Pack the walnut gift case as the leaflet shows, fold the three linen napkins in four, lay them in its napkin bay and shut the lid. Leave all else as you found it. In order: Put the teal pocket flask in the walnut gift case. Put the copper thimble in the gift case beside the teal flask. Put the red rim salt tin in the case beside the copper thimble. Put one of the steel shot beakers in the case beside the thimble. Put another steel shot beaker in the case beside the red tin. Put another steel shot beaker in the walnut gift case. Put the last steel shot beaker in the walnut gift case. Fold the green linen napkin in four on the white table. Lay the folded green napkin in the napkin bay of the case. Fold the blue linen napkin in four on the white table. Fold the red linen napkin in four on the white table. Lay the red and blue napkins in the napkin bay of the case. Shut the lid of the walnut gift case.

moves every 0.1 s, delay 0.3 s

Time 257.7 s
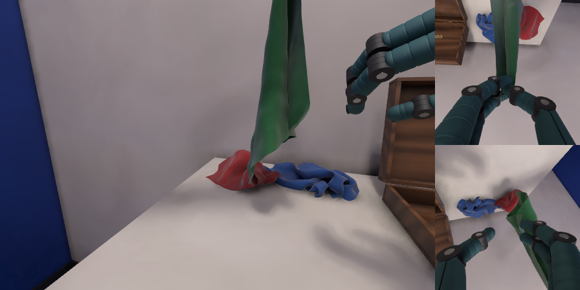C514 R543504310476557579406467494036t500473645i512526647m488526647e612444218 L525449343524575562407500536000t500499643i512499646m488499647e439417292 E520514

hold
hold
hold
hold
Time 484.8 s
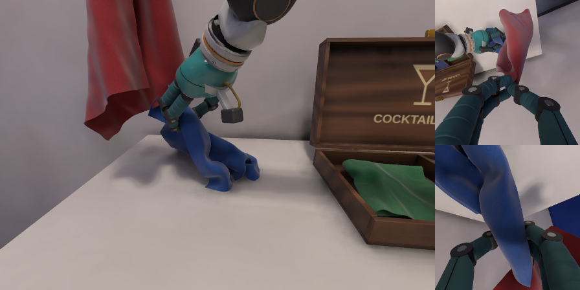C522 R486526341457571556421500439003t500490645i512509647m488511647e566447276 L469450328525588540415500553000t500507645i512499647m488499646e398422262 E506522

Rt500505500i500494499m500495500
Rm500494500
Rt500509496i500491496m500493497
Rt500519490i500483492m500486493
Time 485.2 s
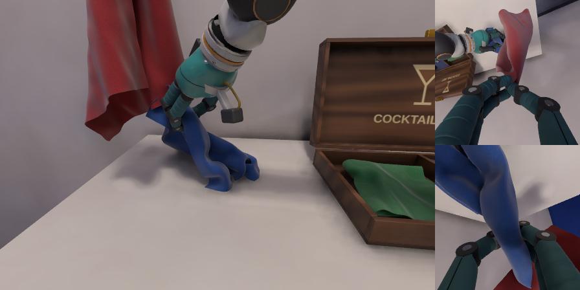C522 R486526341457571556421500439000t500494646i512505648m488506647e566447276 L469450328525588540415500553000t500507645i512499647m488499646e398422262 E506522

Rt500527484i500477488m500479489
Rt500527483i500477487m500479488
Ri500478488m500480489
Rt500525484
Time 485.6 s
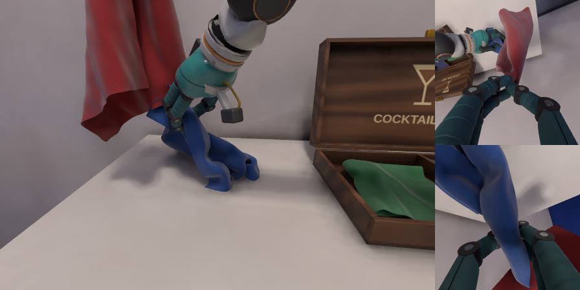C522 R486526341457571556421500439000t500495646i512504648m488504647e566447276 L469450328525588540415500553000t500507645i512499647m488499646e398422262 E506522

hold
hold
hold
hold
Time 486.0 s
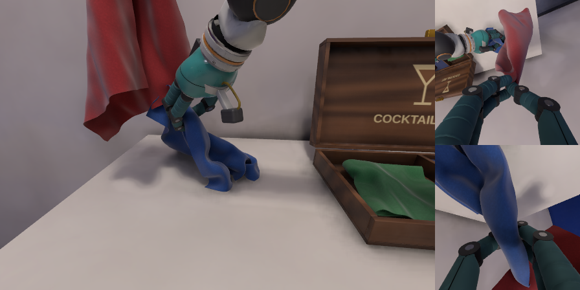C522 R486526341457571556421500439000t500496646i512503648m488503647e566447276 L469450328525588540415500553000t500507645i512499647m488499646e398422262 E506522

hold
hold
hold
hold
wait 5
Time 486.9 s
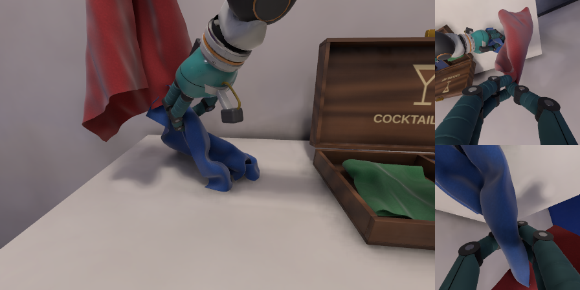C522 R486526341457571556421500439000t500496646i512503648m488503647e566447276 L469450328525588540415500553000t500507645i512499647m488499646e398422262 E506522

hold
hold
hold
hold
hold
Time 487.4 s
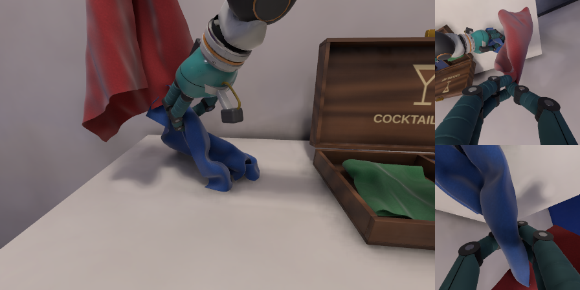C522 R486526341457571556421500439000t500496646i512503648m488503647e566447276 L469450328525588540415500553000t500507645i512499647m488499646e398422262 E506522

R502501501 L499499500
R504503501 L499498500
R505505502499501500500 L500497500
R505505502 L500497500
R505505502499501499500 L500497500
R506505503 L500496500
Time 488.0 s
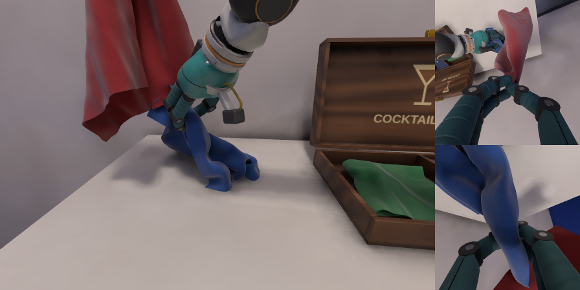C522 R487527342457571556421500439000t500496646i512503648m488503647e567448276 L468450328525588540415500553000t500507645i512499647m488499646e398421262 E506522

R505505503499501499500 L500496500
R506505503 L500496500
R505505502 L500496500
R506506502499501499500 L500496500
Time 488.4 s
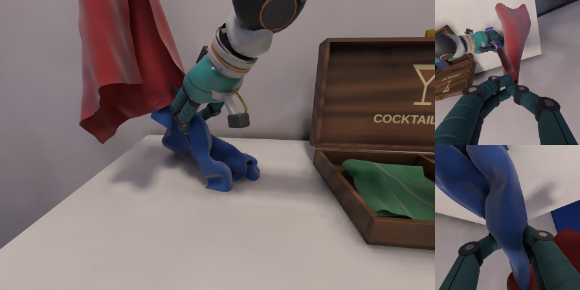C522 R489529343458572555420500440000t500496646i512503648m488503647e567448276 L468448328525589539415500553000t500507645i512499647m488499646e398421262 E506522

R506507502 L500495500
R506507502499501499500 L499495500
R507508502499502499500 L499495500
R507508502 L499494499
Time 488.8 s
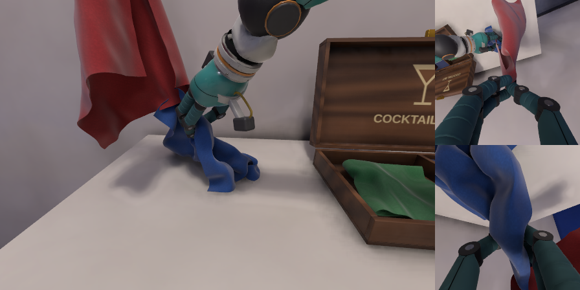C522 R491530344460573555419500441000t500496646i512503648m488503647e568449276 L469448328525589539415500553000t500507645i512499647m488499646e399421262 E506522

R506508502499501500500 L499494499
R505507502498501499500
R504507501
hold
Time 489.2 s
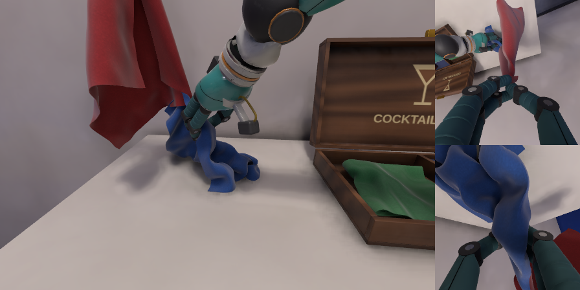C522 R494532345461573556419500442000t500497646i512503647m488503647e568450277 L468446328525589539415500553000t500505645i512498647m488503644e399421262 E506522

hold
L500496499i500521488
hold
hold
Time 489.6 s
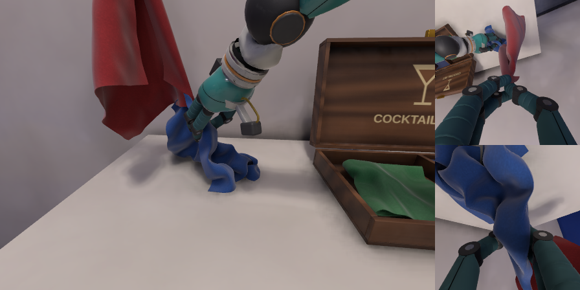C522 R494533345461574555418500442000t500497646i512503647m488504647e568449277 L468446328525589539415500553000t500504644i512498648m488503644e399421262 E506522

hold
hold
hold
hold
